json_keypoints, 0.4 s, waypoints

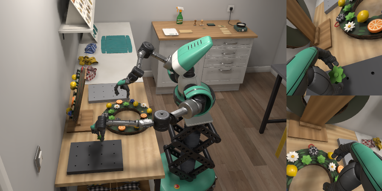R 495 -5 229, 1 1 -100, 83 -56 0, 62, tips 15 8 124, 24 85 125, 6 85 125, -10 40 66, -22 39 59. L 648 249 95, 1 1 -100, -27 96 0, 41, tips 15 -18 125, 24 -73 126, 7 -75 125, -10 -43 56, -22 -41 51. Base. Camera 583 1560 1271, -12 -82 -56, -99 13 2
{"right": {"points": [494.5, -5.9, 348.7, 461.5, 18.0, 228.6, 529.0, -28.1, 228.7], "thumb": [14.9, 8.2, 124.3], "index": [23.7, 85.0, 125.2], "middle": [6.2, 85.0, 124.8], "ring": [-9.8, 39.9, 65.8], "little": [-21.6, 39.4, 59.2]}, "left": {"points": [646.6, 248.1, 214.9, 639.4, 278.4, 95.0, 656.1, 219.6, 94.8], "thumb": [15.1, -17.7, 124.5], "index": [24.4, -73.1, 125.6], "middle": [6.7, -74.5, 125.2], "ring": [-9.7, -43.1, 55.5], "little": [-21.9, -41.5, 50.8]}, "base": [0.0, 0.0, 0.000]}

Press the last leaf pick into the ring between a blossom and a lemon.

{"right": {"points": [494.6, -5.9, 348.6, 461.3, 18.2, 228.6, 529.3, -28.2, 228.6], "thumb": [14.8, 7.7, 124.3], "index": [23.7, 85.2, 125.2], "middle": [6.2, 85.2, 124.8], "ring": [-9.8, 39.8, 65.8], "little": [-21.3, 39.3, 58.6]}, "left": {"points": [636.1, 270.7, 216.3, 629.8, 292.1, 96.1, 645.6, 248.5, 96.5], "thumb": [15.4, -29.6, 122.6], "index": [22.7, -67.0, 124.7], "middle": [6.6, -68.0, 123.5], "ring": [-9.8, -43.3, 55.4], "little": [-21.6, -41.5, 50.8]}}
